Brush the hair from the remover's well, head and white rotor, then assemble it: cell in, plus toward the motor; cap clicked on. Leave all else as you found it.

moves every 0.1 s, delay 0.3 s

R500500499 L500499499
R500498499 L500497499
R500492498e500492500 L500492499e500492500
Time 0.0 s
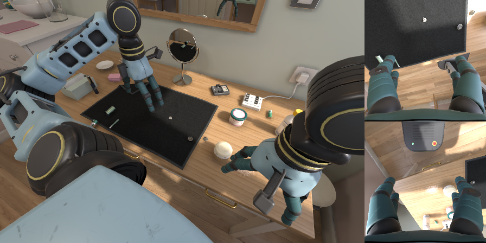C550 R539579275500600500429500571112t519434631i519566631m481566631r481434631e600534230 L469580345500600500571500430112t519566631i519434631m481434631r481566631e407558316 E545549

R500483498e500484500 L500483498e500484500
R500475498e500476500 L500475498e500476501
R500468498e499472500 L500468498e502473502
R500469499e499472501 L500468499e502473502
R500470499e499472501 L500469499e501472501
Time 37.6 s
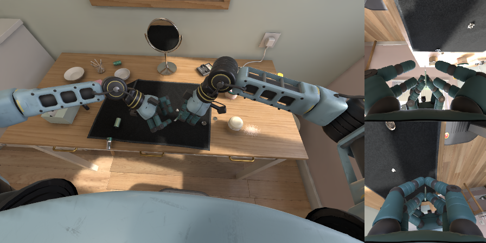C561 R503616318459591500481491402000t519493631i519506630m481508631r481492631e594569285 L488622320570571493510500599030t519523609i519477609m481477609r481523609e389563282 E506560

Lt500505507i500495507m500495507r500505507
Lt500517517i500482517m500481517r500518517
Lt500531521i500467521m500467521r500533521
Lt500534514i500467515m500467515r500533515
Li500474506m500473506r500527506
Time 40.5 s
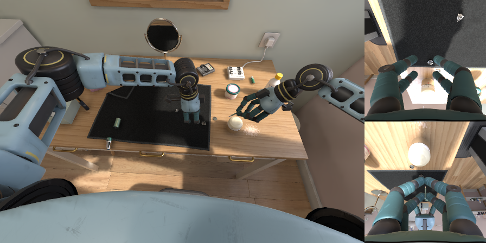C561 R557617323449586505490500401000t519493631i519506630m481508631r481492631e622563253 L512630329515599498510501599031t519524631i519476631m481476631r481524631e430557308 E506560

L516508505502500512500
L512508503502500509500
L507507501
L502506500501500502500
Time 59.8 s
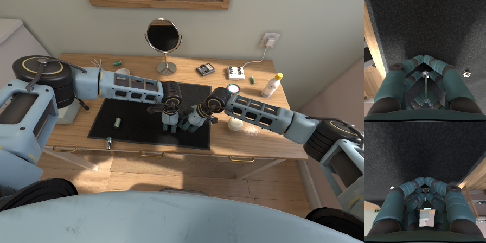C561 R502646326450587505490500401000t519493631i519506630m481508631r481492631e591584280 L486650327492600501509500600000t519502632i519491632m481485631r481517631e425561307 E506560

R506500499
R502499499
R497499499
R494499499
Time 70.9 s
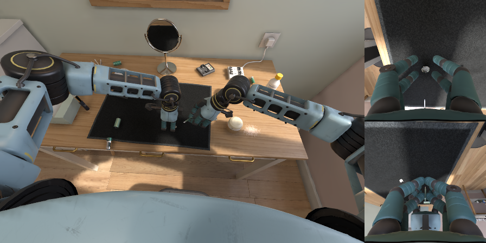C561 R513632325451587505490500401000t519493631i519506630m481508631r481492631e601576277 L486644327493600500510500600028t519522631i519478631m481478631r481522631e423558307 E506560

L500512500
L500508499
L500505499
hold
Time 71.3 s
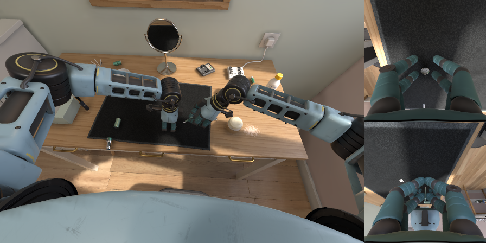C561 R513632325451587505490500401000t519493631i519506630m481508631r481492631e601576277 L486647328493600500510500600028t519522631i519478631m481478631r481522631e424560307 E506560

hold
hold
hold
L499500499
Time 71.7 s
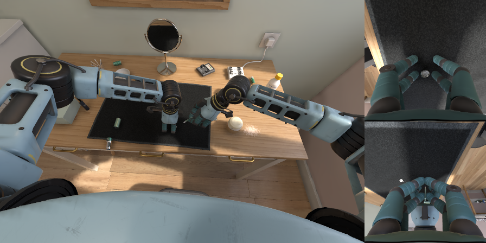C561 R513632325451587505490500401000t519493631i519506630m481508631r481492631e601576277 L486650328493600500510500600028t519522631i519478631m481478631r481522631e424561306 E506560

Lt500495500i500505500m500505500r500495500
hold
Lt500495500i500505500m500505500r500494500
L500500499t500495500i500505500m500505500r500494500
Lt500495500i500505500m500505500r500494500
Lt500494500i500505500m500501500r500499500
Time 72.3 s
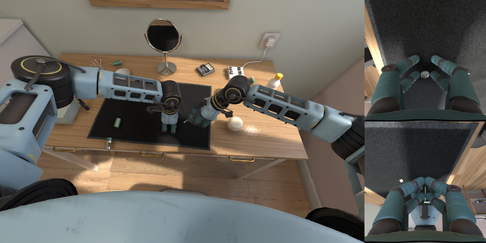C561 R513632325451587505490500401000t519493631i519506630m481508631r481492631e601576277 L486650328493600500510500600020t519518631i519482631m481482631r481518631e424561306 E506560

Lt500494500i500505500m500500499r500500499
Lt500494500i500505500
Lt500494500i500505500
Lt500494500i500505500
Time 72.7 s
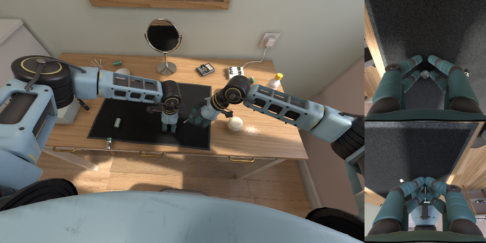C561 R513632325451587505490500401000t519493631i519506630m481508631r481492631e601576277 L486650328493600500510500600008t519512631i519487631m481483632r481517632e424561306 E506560

Lt500494500i500505500
Lt500494500i500506500
Lt500495499i500507499
Lt500496498i500505498m500502500r500498500
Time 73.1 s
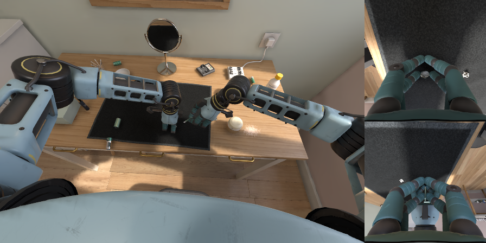C561 R513632325451587505490500401000t519493631i519506630m481508631r481492631e601576277 L486650328493600500510500600000t519505632i519492632m481482631r481517631e424561306 E506560

Lt500492496i500511495m500508498r500492498
Lr500491497
Li500511495
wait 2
R490509500 Lr500493498
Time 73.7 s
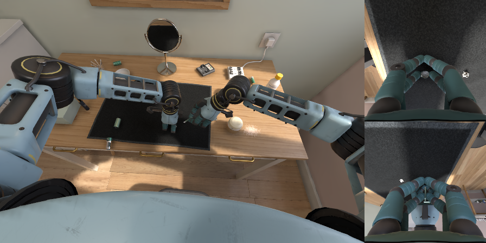C561 R513632325451587505490500401000t519493631i519506630m481508631r481492631e601576277 L486650328493600500510500600000t519504632i519492633m481484631r481516631e424561306 E506560

R481518501
R473524501
R473524501
R480518500
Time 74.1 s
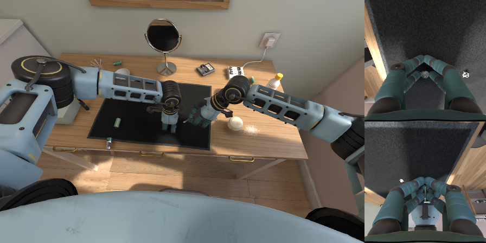C561 R512632325451587505490500401000t519493631i519506630m481508631r481492631e601576277 L486650328493600500510500600000t519504632i519492633m481483631r481516631e424561306 E506560

hold
hold
hold
hold
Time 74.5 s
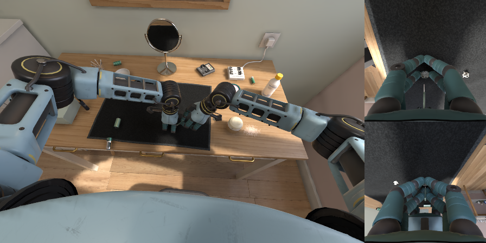C561 R504640325451587504490499400000t519493631i519506630m481508631r481492631e593581280 L486650328493600500510500600000t519504632i519492633m481483631r481516631e425561306 E506560

R498504498
R497508497
R497510496
R498510497
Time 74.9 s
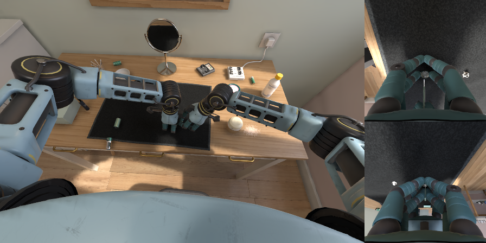C561 R503641326451587505490500401000t519493631i519506630m481508631r481492631e593581280 L486650328493600500510500600000t519504632i519492633m481483631r481516631e424561306 E506560

R498509498
R498507498
R497504499
R496502499
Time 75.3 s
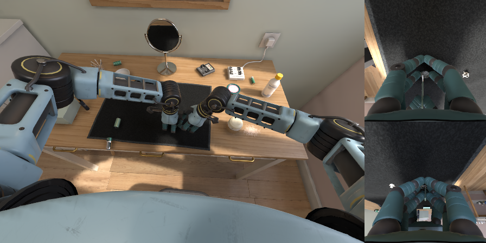C561 R502644325451587505490500401000t519493631i519506630m481508631r481492631e592582280 L486650328493600500510500600000t519504632i519492633m481483631r481516631e425561306 E506560

R495500499
R495500499
R498500499
R502500499
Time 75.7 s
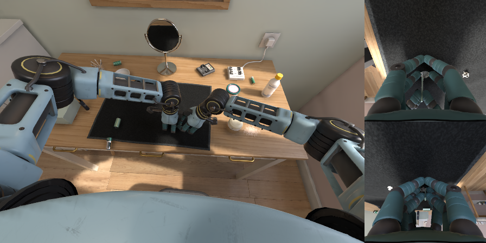C561 R501646325451587505490500401000t519493631i519506630m481508631r481492631e591583280 L486650328493600500510500600000t519504632i519492633m481483631r481516631e424561306 E506560

R504500499
R505500499
R502500499
R498499499
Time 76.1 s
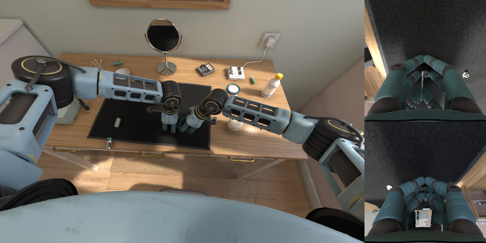C561 R501646325451587505490500401000t519493631i519506630m481508631r481492631e591583280 L486650328493600500510500600000t519504632i519492633m481483631r481516631e425561306 E506560

R495499500
R495499500
R498500499
R502500499
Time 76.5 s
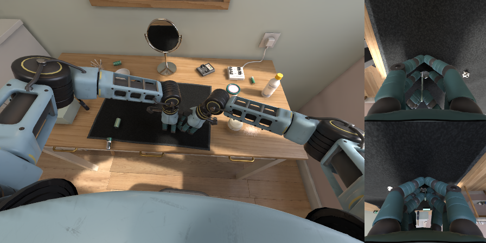C561 R501646325451587505490500401000t519493631i519506630m481508631r481492631e591583280 L486650328493600500510500600000t519504632i519492633m481483631r481516631e424561306 E506560

R504500498
R504500499
R501500499
R498499499
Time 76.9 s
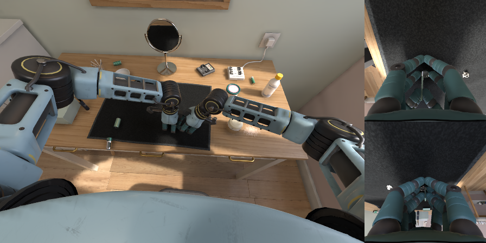C561 R501646325451587505490500401000t519493631i519506630m481508631r481492631e591583280 L486650328493600500510500600000t519504632i519492633m481483631r481516631e425561306 E506560

R496499499
R495499500
R498500500
R502500499
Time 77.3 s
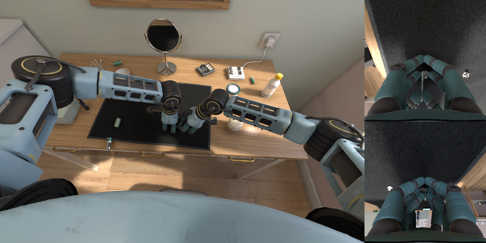C561 R501646325451587505490500401000t519493631i519506630m481508631r481492631e591584280 L486650328493600500510500600000t519504632i519492633m481483631r481516631e424561306 E506560

R504500498
R505500498
R502500499
R498500500
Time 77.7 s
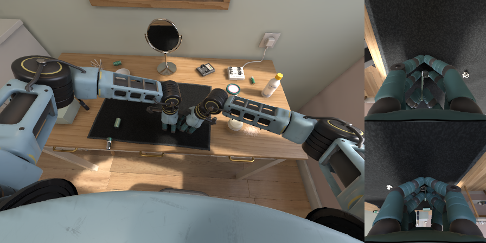C561 R501646325451587505490500401000t519493631i519506630m481508631r481492631e590584280 L486650328493600500510500600000t519504632i519492633m481483631r481516631e425561306 E506560

R495499500
R495499500
R498499499
R502500499
